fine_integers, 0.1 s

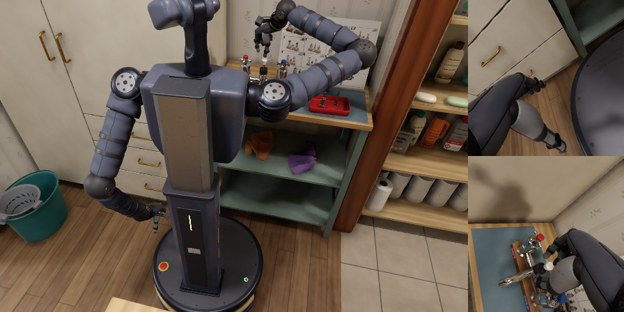R 497 -153 1082, 2 0 -100, 76 65 1, 19, tips 15 23 124, 15 71 125, 7 43 74, -10 40 66, -21 39 59. L 68 242 409, 0 0 -100, -100 0 0, 96, tips 15 12 123, 21 -106 124, 4 -106 125, -13 -107 122, -28 -104 102. Base. Camera -770 -228 1673, 72 10 -68, 16 -99 1
49697,-15263,108166,13113,28384,101,1924,1530,2284,12449,1547,7105,12510,656,4311,7391,-1007,4013,6599,-2137,3931,5947,6826,24183,40865,22210,-22215,4,9600,1504,1201,12308,2110,-10568,12423,401,-10621,12530,-1254,-10689,12155,-2814,-10438,10222,0,0,0

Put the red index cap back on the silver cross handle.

46086,-18739,109256,13113,28443,10,1910,1504,2239,12449,1537,7090,12506,654,4318,7409,-1008,4009,6652,-2064,3943,5877,6832,24195,40855,22214,-22217,2,9600,1502,1196,12309,2111,-10564,12424,401,-10617,12530,-1255,-10692,12153,-2815,-10436,10223,-1,6,2
